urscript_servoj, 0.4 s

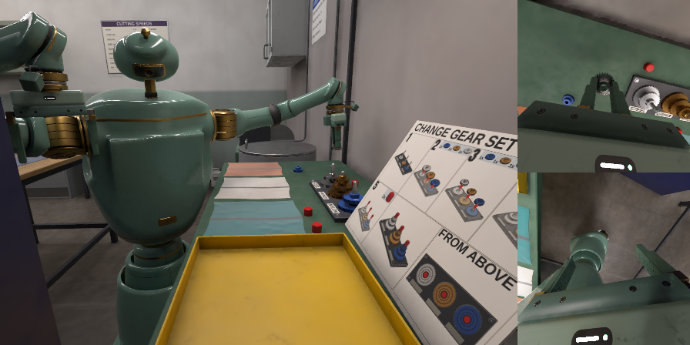R joints 127 61 -67 132 -109 145 -156, 331 -244 220, 0 0 -100, 0 -100 0, 110. L joints 102 111 -67 95 139 -135 91, 290 660 138, 5 9 -99, 84 -55 -1, 24. Torso joints 202. Base. Camera 1017 -241 322, -79 56 -26, 58 81 -1
servoj([2.2173, 1.0560, -1.1741, 2.3094, -1.9025, 2.5328, -2.7249]) # right
rq_move(0) # right
servoj([1.7879, 1.9316, -1.1733, 1.6600, 2.4215, -2.3592, 1.5857]) # left
rq_move(200) # left
set_torso([0.202])
set_base([0.000, 0.000, 0.0000])

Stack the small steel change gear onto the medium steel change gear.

servoj([2.2149, 1.0571, -1.1740, 2.3096, -1.9028, 2.5305, -2.7248]) # right
servoj([1.7198, 1.8029, -1.1077, 1.8419, 2.4901, -2.3741, 1.9173]) # left
rq_move(223) # left
set_base([0.000, 0.000, 0.0002])
